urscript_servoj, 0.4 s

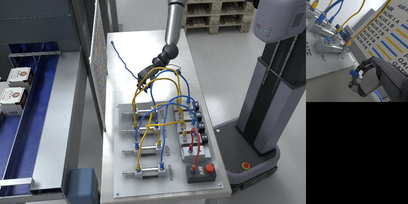R joints 91 37 53 92 9 37 -68, 614 -95 39, 32 10 -94, 94 10 33, 3, tips 15 27 90, 16 48 91, 6 38 52, -8 36 47. Torso joints 846. Base. Camera 941 719 893, -29 -62 -73, -91 42 -1
servoj([1.5860, 0.6453, 0.9290, 1.6034, 0.1561, 0.6486, -1.1945])
rq_move(245)
set_thumb([0.015, 0.027, 0.090])
set_index([0.016, 0.048, 0.091])
set_middle([0.006, 0.038, 0.052])
set_ring([-0.008, 0.036, 0.047])
set_torso([0.846])
set_base([0.000, 0.000, 0.0000])

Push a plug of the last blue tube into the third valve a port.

servoj([1.6439, 0.6292, 0.8544, 1.8927, -0.0488, 1.0204, -1.2996])
rq_move(255)
set_thumb([0.016, 0.039, 0.085])
set_index([0.017, 0.038, 0.085])
set_torso([0.841])
set_base([0.000, 0.000, -0.0001])
